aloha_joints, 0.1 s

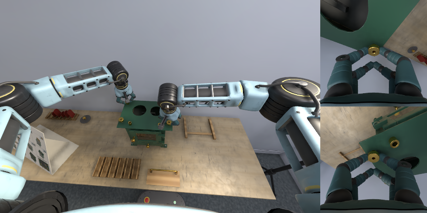R joints 91 19 -102 103 -106 83 -160, 455 -27 299, 24 -11 -97, 40 92 0, 17, tips 19 -17 130, 19 17 131, -19 5 126, -19 -5 126. L joints 87 42 -96 87 -107 77 166, 579 229 300, 23 12 -97, -46 89 0, 17, tips 18 17 130, 19 -16 130, -19 -5 126, -19 5 127. Torso joints 847. Base. Camera 132 6 783, 64 4 -77, 6 -100 0
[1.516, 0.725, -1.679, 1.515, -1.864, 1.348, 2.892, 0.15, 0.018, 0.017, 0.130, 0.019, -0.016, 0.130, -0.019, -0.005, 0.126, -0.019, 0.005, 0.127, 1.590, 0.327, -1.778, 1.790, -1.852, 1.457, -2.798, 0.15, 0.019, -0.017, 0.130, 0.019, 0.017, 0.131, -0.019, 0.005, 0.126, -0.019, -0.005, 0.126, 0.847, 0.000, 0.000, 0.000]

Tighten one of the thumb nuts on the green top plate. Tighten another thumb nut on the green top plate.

[1.515, 0.741, -1.675, 1.526, -1.854, 1.322, 2.775, 0.02, 0.018, -0.009, 0.116, 0.019, 0.020, 0.106, -0.019, 0.020, 0.108, -0.019, -0.020, 0.108, 1.585, 0.310, -1.772, 1.768, -1.839, 1.488, -2.697, 0.02, 0.019, 0.011, 0.115, 0.019, -0.024, 0.104, -0.019, -0.022, 0.107, -0.019, 0.022, 0.107, 0.847, 0.000, 0.000, 0.000]
